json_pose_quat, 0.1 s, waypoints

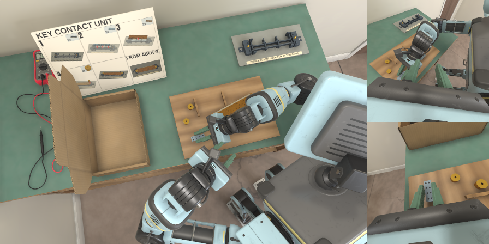R 475 193 52, 25 69 -68, 94 -34 1, 19. L 367 185 267, 14 -78 -61, -98 -18 0, 40. Base. Camera 352 355 1049, 20 -14 -97, -55 -83 1
{"right": {"position": [0.475, 0.193, 0.052], "rotation": [0.228, -0.748, -0.529, -0.328], "gripper": 0.019}, "left": {"position": [0.367, 0.185, 0.267], "rotation": [0.281, 0.689, -0.576, 0.339], "gripper": 0.040}, "base": [0.000, 0.000, 0.000]}

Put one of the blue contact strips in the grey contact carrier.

{"right": {"position": [0.474, 0.194, 0.059], "gripper": 0.018}, "left": {"position": [0.368, 0.185, 0.267]}}
